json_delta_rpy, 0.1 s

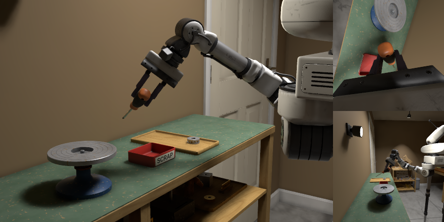R 692 26 212, 42 43 -80, 63 49 60, 33. Base. Camera -30 855 405, 60 -78 -21, -79 -61 -1

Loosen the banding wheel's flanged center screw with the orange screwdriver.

{"arm": {"position": {"x": -0.3, "y": 13.3, "z": 10.4}, "rotation": {"roll": 2.6, "pitch": 2.1, "yaw": -1.7}, "grip": 0.18}}
